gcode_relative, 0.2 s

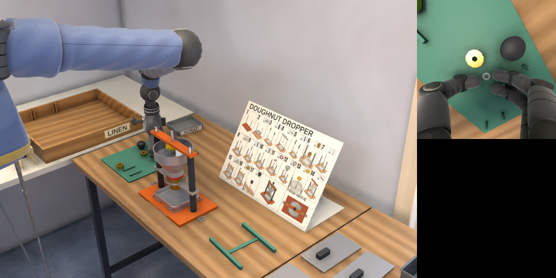R 748 119 10, 0 0 -100, 72 70 0, 20, tips 0 -22 158, 15 20 160, -15 21 160. Base. Camera -269 -1366 1036, 58 66 -48, 74 -67 -3

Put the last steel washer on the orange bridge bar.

G91 G1 X0.0 Y0.0 Z0.0 A0.0 B0.0 C0.0 S15.1
M100 (thumb) 0.0 5.8 -0.5
M100 (index) 0.0 -5.1 -0.4
M100 (middle) 0.0 -3.5 -0.6
